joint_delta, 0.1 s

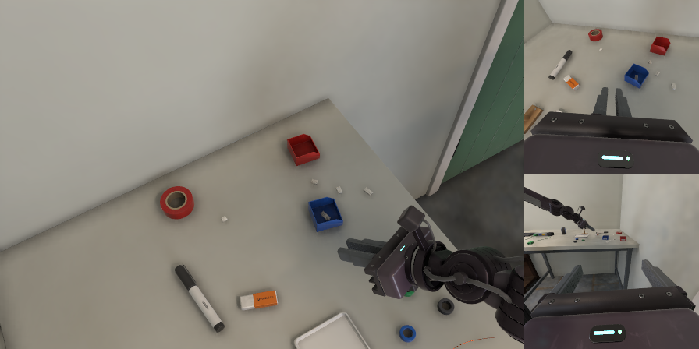R joints 61 44 -121 72 34 61 -116, 452 -84 110, -7 100 -7, 99 8 10, 110. L joints -62 13 35 118 1 -18 -147, 246 561 80, 64 52 -57, 51 -84 -19, 13. Torso joints 801. Camera -51 748 825, 54 -11 -83, -30 -95 -7

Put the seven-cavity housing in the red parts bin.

L545546551496342402576499
